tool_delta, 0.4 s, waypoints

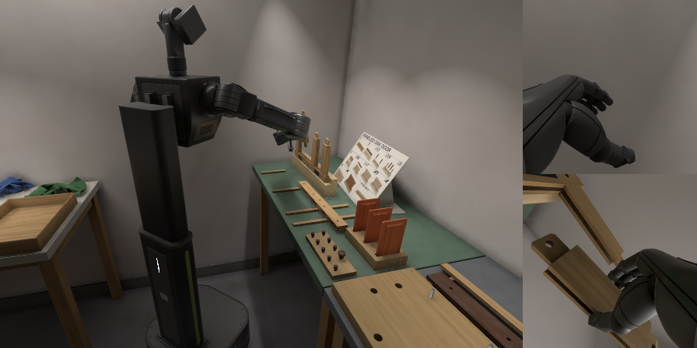R 235 374 1495, 93 -15 33, -31 15 94, 36, tips 14 12 104, 18 61 105, 4 60 105, -10 61 102, -24 58 92. L -256 225 1547, 74 12 66, 42 69 -59, 62, tips 13 -2 104, 18 -77 105, 3 -77 106, -11 -78 102, -23 -78 91. Base. Camera 640, 0 39 92, 100 0 0

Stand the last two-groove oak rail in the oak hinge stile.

R515494499507508506486t502536489i499480494m500490497r500495498l501498499 L501500500t500500500i500499500m500500500r500499500l500500500 B500500500
